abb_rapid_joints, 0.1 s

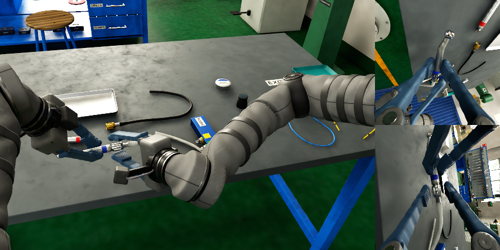R joints 63 22 -89 110 32 -117 51, 623 -49 97, 93 -12 -34, 31 -21 93, 29. L joints 75 17 -68 61 -112 93 -121, 655 -5 101, -3 -55 -84, 75 -57 34, 13. Camera 206 290 588, 44 -64 -63, -80 -60 4
T_ROB_R: MoveAbsJ [63.0,22.1,-89.4,110.5,32.5,-117.3,51.0], vmax, fine, tool0;
T_ROB_R: g_MoveTo 29.5;
T_ROB_L: MoveAbsJ [75.1,16.9,-67.9,60.9,-112.4,93.5,-121.4], vmax, fine, tool0;
T_ROB_L: g_MoveTo 13.4;

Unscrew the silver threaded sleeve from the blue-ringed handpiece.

T_ROB_R: MoveAbsJ [65.5,26.7,-73.6,110.0,62.3,-105.3,45.7], vmax, fine, tool0;
T_ROB_L: g_MoveTo 0.0;
